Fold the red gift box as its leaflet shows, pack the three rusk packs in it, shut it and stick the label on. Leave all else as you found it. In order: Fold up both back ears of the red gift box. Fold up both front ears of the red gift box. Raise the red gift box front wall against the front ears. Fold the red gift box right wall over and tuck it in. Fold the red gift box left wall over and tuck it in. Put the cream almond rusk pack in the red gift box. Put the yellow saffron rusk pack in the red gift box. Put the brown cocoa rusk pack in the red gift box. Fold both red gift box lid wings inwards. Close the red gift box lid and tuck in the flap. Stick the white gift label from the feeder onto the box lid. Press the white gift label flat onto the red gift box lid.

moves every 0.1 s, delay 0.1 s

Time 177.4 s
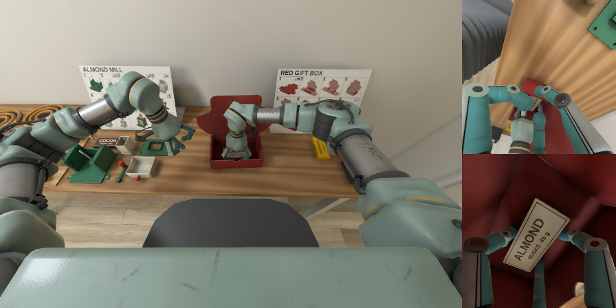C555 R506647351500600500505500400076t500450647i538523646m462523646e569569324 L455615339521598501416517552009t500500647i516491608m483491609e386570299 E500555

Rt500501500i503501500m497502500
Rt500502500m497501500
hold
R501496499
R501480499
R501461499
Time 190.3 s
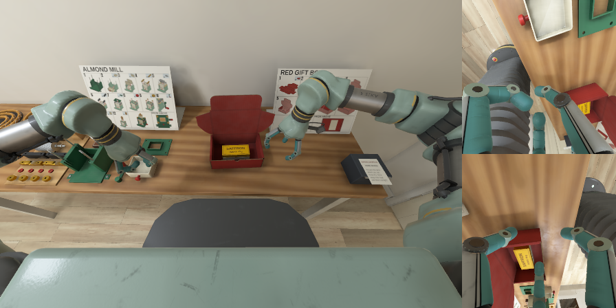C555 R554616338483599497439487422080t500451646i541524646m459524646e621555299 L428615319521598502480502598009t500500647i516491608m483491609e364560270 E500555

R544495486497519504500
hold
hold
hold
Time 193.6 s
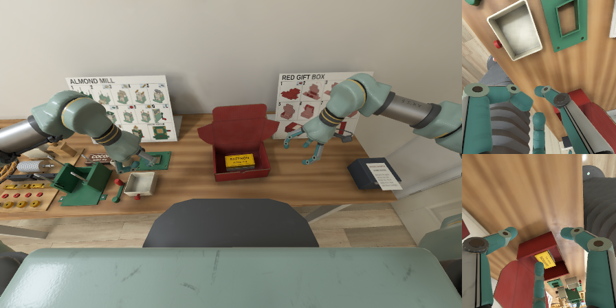C555 R564615335479598497427483434080t500451646i541524646m459524646e629555289 L428615319520598502480502598009t500500647i516491608m483491609e363560271 E500555

Lt500550508i532482537m469482537
Lt500566499i546474531m454474531
Lt500555492i541477515m460477515
Lt500533491
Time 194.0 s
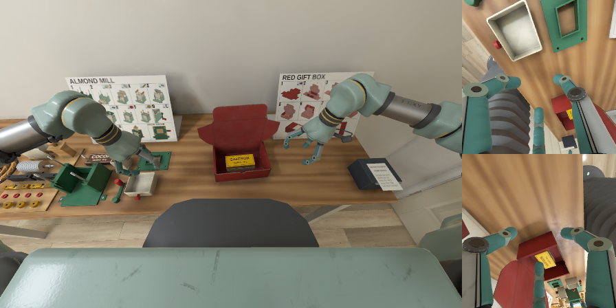C555 R564615334479598497427483434080t500451646i541524646m459524646e629555289 L428615318520598502480502598105t500560653i553470647m447470648e363560270 E500555

L500499499t500514495i512493498m488493498
hold
Li503498499
hold
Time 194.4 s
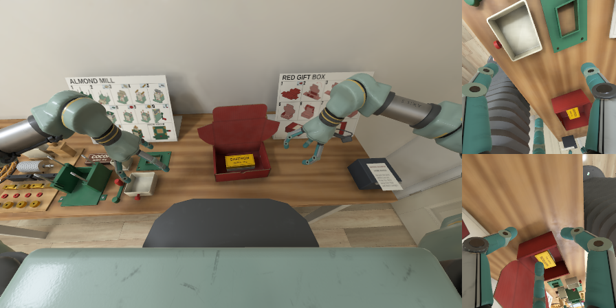C555 R564615335479598497427483434080t500451646i541524646m459524646e629555289 L428615318521598502480502598142t500582646i570460646m430460647e363560270 E500555

L488495503500501501500t500487500i492504500m507504500
L465490512500503503500t500486500i489506500m511506500
L444484520500504505500t500488500i490506500m510506500
L433482524500505506500t500493500i490506500m509505500
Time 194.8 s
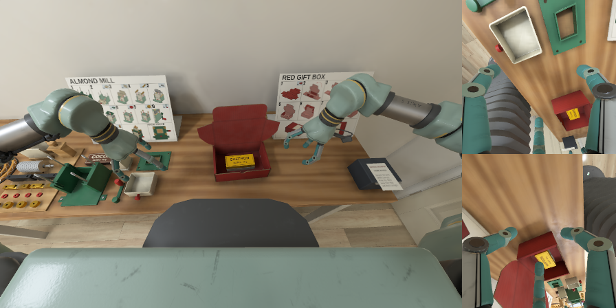C555 R564615335479598497427483434080t500451646i541524646m459524646e629555289 L424613320519598502481502598130t500572647i563463647m436463647e363559269 E500555

L431481524500506507500t500495500i490506500m510506500
L430481524501506507500t500495500i490506500m510506500
L431483524501505507500t500495500i496502500m509505500
L432485523500504507500t500493500i496502500m504502500
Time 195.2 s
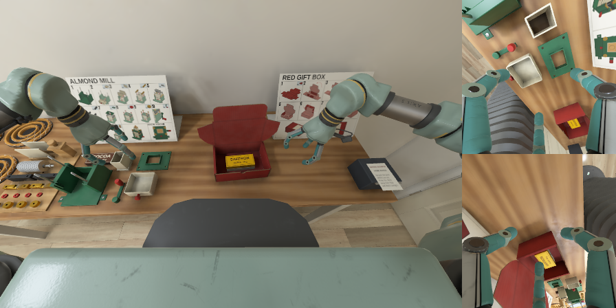C555 R564615335479598497427483434080t500451646i541524646m459524646e630555289 L400607329512599501488501599106t500563647i551471647m448470647e361554265 E500555

L432490522500504506500t500492500i497502500m503502500
L433494521500503506500t500499500i493504500m506503500
L433500519500502505500t500488500i477513497m522513497
L434503518500501505500t500498500i500499500m499500500
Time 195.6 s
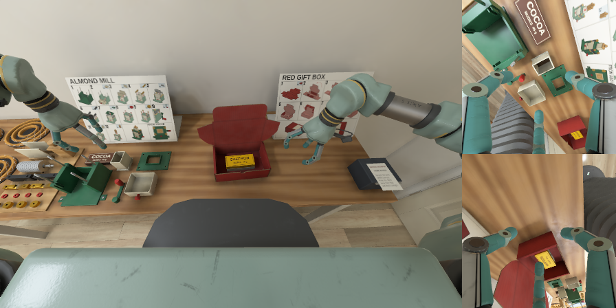C555 R564615335479598497427483434080t500451646i541524646m459524646e630555289 L372604338505600500492500600090t500556647i545474647m456474647e362551268 E500555

L441513515500500504500i506496500
L454526512i511494501
L472540507500500503500m495497500
L487549504
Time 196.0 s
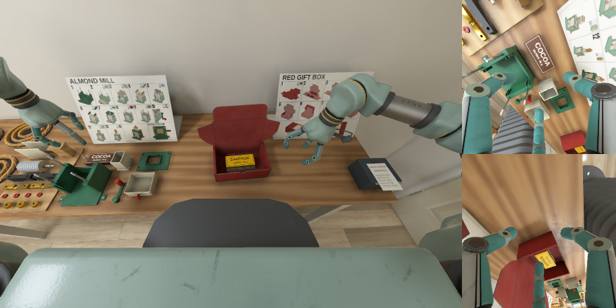C555 R564615334479598497427483434080t500451646i541524646m459524646e630555289 L354608342502600500492501600089t500553647i545474647m455474647e364552272 E500555

L497542501
L501525499
hold
L501499499501500500500
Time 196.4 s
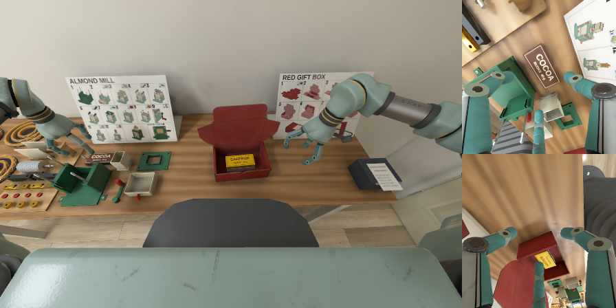C555 R564615334479598497427483434080t500451646i541524646m459524646e630555289 L350623343500600499493501600091t500554647i546473647m453473647e365558274 E500555

L501498499
hold
L501507499
L501521498
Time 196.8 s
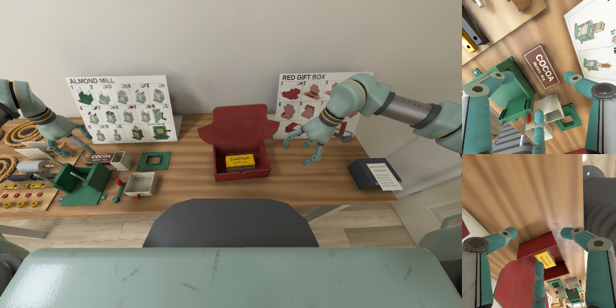C555 R564615334479598497427483434080t500451646i541524646m459524646e630555289 L350623344500600500493500600091t500554647i546473647m453473647e365558275 E500555

L501535498
L501541498
L501540498
L501535498
